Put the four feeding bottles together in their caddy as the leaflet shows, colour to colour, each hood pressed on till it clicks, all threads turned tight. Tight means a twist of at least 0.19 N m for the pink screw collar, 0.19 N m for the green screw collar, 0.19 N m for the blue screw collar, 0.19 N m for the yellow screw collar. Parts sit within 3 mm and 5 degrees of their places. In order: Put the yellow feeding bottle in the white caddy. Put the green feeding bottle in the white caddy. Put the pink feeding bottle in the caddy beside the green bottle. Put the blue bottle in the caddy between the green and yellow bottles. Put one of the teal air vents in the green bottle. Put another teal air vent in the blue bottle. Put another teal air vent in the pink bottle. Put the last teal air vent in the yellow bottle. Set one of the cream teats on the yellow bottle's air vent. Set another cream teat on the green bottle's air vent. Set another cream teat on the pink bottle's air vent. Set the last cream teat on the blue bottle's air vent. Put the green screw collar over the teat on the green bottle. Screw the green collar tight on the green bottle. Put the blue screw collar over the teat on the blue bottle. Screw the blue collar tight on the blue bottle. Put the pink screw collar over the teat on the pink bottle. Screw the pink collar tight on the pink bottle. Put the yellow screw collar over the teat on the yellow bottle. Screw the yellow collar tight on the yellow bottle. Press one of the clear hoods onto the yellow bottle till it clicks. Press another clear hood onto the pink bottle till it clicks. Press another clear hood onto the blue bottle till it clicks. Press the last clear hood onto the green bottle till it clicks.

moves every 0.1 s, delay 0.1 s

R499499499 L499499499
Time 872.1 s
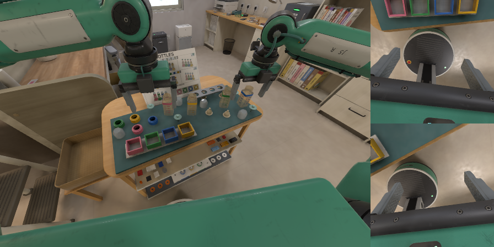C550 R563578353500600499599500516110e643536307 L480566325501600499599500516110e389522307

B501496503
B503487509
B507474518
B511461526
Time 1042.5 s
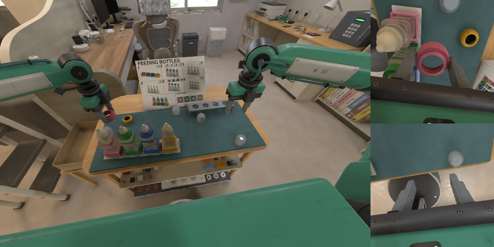C550 R554590345500600500599500517061e641539311 L418599347500600501496499600055e356536277

L496485459500487500500e487497471
L497499466499489500500e490503479
L498506477499493500500
L499506488
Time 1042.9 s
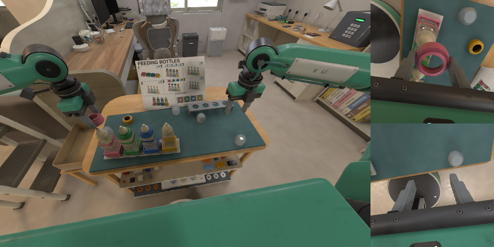C549 R554590345500600500599500517061e641539311 L417590332500600501479499598055e350534266

L500502496
hold
hold
L499512499
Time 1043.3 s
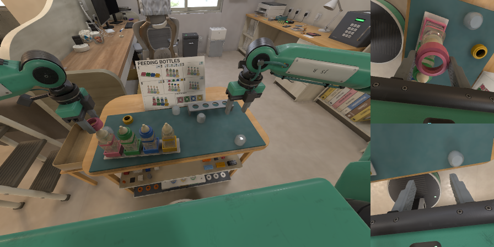C549 R554590345500600500599500517061e641539311 L417592329500600500477500597055e349535264

L498525500500499500500
L499530500
L500525500
L500517499
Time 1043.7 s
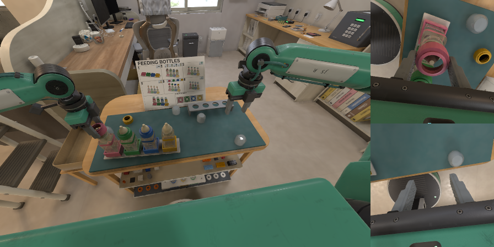C550 R554590345500600500599500517061e641539311 L416602329500600500476500597055e349538264

L500510499
L500506499
L500506499
L500504499
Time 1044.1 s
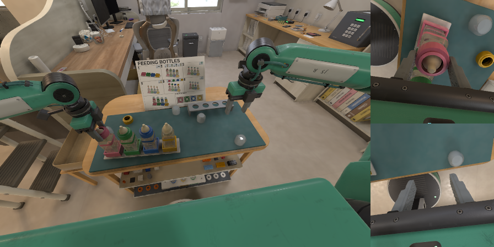C549 R554590345500600500599500517061e641539311 L416606329500600500476500597055e349541265

hold
hold
L501500499500524500500e501499502
L501500499500548500500
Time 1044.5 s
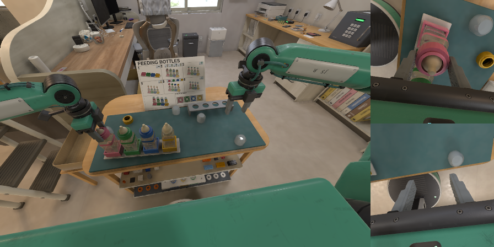C549 R554590345500600500599500517061e641539311 L416607329500600500479500598055e349541265

L500500499500559500500e500500501
L500500499500559500500
L500500500501559500500
L500500500501560500500e500501500
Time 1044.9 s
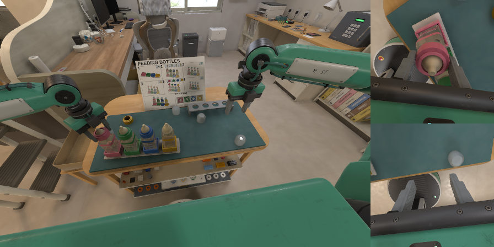C549 R554591345500600500599500517061e641539311 L416607329500600500559500581055e349541265

L500500500501559500500
L501500500500559500500
L501500500500559500500e500502502
L501500500501559500500
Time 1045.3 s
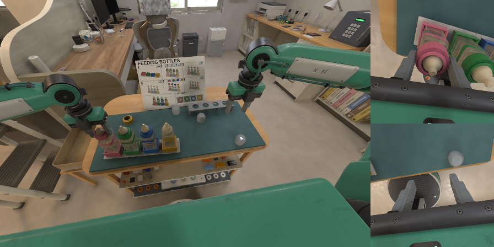C549 R554590345500600500599500517061e641539311 L416607329500600500600500509055e349542265

L501500499501559500500
L501500499500559500500e500502501
L501500499500560500500
L501500500500560500500e501500502
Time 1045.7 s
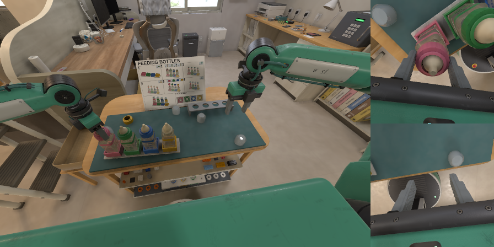C549 R554590345500600500599500517061e641539311 L416607329500600500572500430055e348543265

L500500499500560500500
L500500499500560500500
L501500499500560500500e500503502
L501500499501559500500
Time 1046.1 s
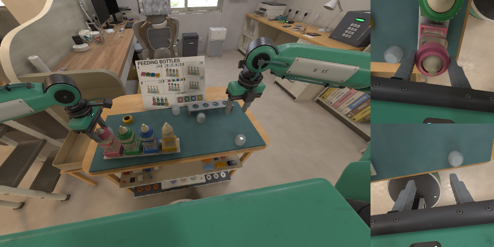C549 R554590345500600500599500517061e641539311 L416607329500600500493500400055e348544265

L500500499501559500500e501500501
L500500500501559500500
L501500500500559500500
L501500500501559500500e500502501
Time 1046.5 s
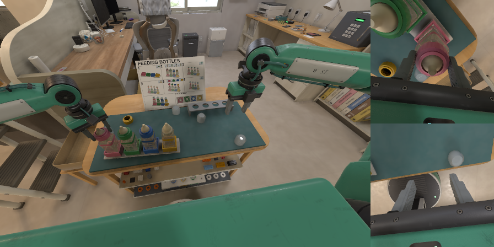C549 R554590345500600500599500517061e641539311 L416608329500600500420499440055e348544265

L500500499501559499500
L500500499501560499500e500501499
L501500499500560499500
L501500499500551500510
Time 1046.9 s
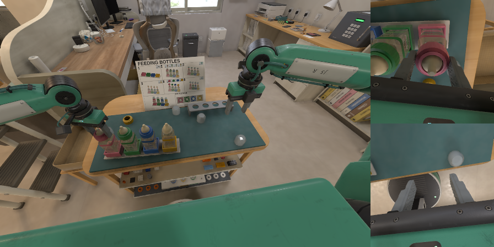C549 R554591345500600500599500517061e641539311 L416608329500600500402500521055e348545265

L501500499500511500508e500500501
L500500499500467499500
L500499499500444499500
L500499499500439500500e501498502
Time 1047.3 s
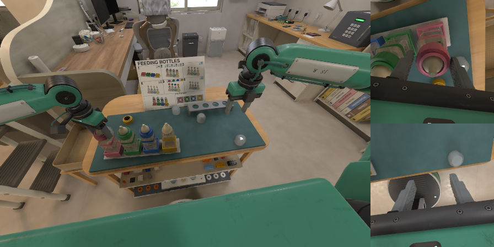C549 R554590345500600500599500517061e641539311 L416608329500600500402500519063e348545265

L500499499500438500500
L500499500500438500500e501495501
L500500499500439500500
L501499499500439500500
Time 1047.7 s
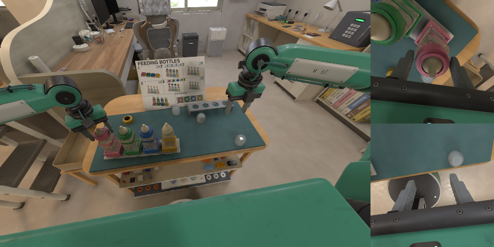C549 R554590345500600500599500517061e641538311 L416608329500600500424500435063e348544265

L501499499500439500500e500498501
L500499499500439500500
L500499499500439500500
L500499499500439500500e501499502
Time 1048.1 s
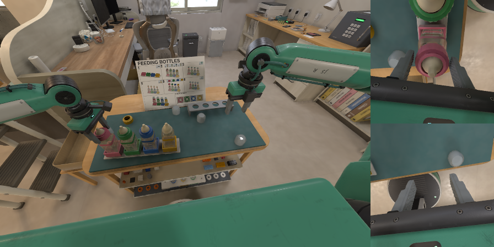C549 R554590345500600500599500517061e641539311 L416608329500600500502500400063e348544265

L500499499500439500500
L501499500500439500500e501496502
L500500499500439499500
L500499499500439500500
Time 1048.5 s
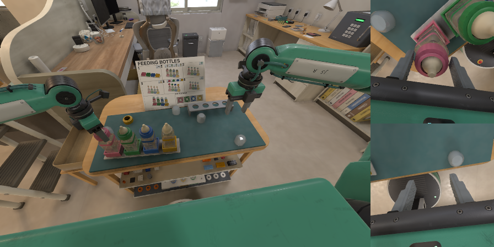C549 R554590345500600500599500517061e641539311 L416608329500600500579500439063e349543265

L500499499500439500500e501498502
L501499499500439500500
L500499499500439499500e501495500
L500500499500439499500
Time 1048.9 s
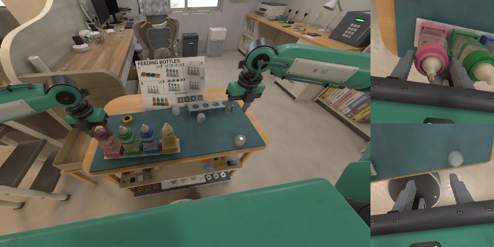C549 R554591345500600500599500517061e641539311 L416608329500600500597500523063e349543265

L500499499500439500500
L500499499500438500500
L500499499500438500500e501498502
L500499499500439500500
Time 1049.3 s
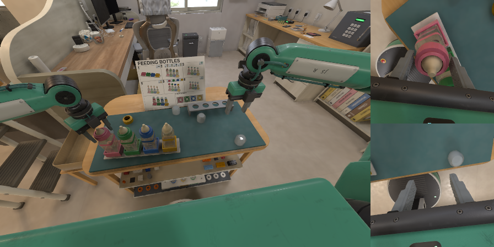C550 R554590345500600500599500517061e641539311 L416608329500600500544500590063e349542265

L501499499500439500500e501497502
L500500499500447499488
L500499500500488500500
L500499499501533500500e501499501
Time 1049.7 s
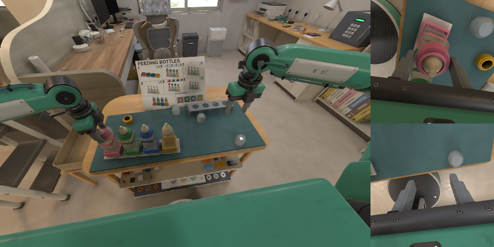C550 R554591345500600500599500517061e641539311 L416608329500600500469500595055e349541265

L500499499501556500500
L500499500501561500500
L500500500500562500500e501503503
L501500500501562500500
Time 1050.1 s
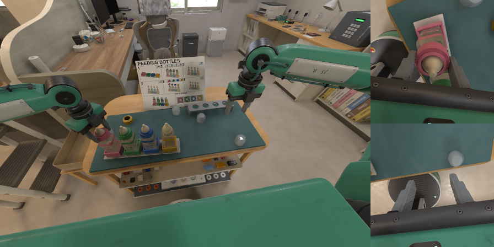C549 R554591345500600500599500517061e641539311 L416608329500600500545500589055e349542265

L501499500501561500500e500501501
L500499500501561500500
L500499500501562500500e500501500
L501500499501561499500
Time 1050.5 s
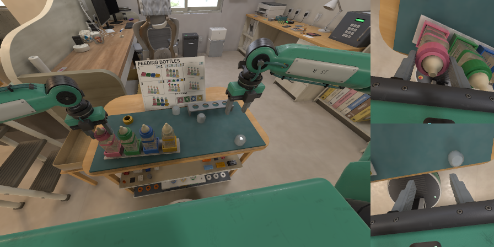C549 R554591345500600500599500517061e641539311 L416608329500600500598500521055e349543266

L501499499500561500500e500501501
L501499499500561500500
L501500499500561500500e500501501
L501500499500561499500
